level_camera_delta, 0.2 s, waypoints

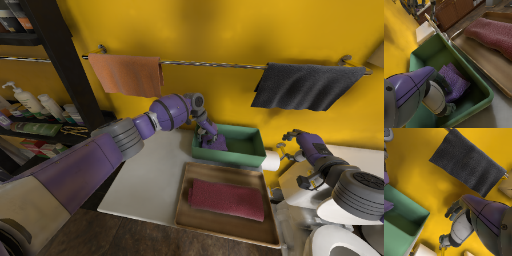R 350 376 283, 8 84 54, 13 -55 83, 44, tips 15 17 124, 24 76 125, 6 77 125, -10 40 66. L 61 491 407, -21 98 3, -97 -21 16, 28, tips 15 -26 124, 23 -69 125, 6 -69 125, -10 -41 66. Base. Head 9 45. Camera 533, 0 70 71, 100 0 0

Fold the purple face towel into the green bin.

R500500500500500500499t500500500r500500500 L500499500500500500501t500502500i500500500m500498500r500500500 E501500
